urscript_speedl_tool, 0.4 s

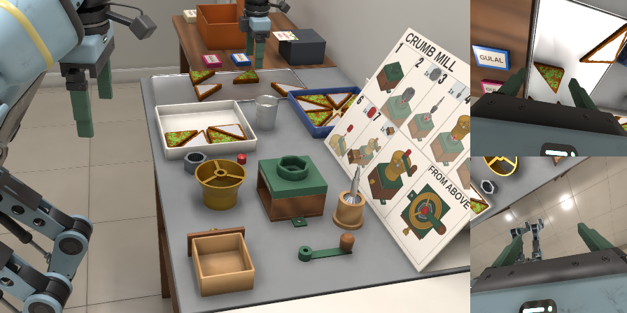R -192 345 656, 0 100 0, -1 0 -100, 110. L 73 515 1315, 0 100 0, 23 0 -97, 85. Base. Camera 580, 2 54 84, 100 -4 0

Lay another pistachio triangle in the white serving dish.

speedl(in_tool([0.000, 0.000, 0.000, 0.00, 0.00, 0.00]), a=5) # right
rq_move(0) # right
speedl(in_tool([0.000, 0.000, 0.035, -0.01, 0.00, 0.01]), a=5) # left
rq_move(58) # left
set_base([0.000, 0.000, 0.000])
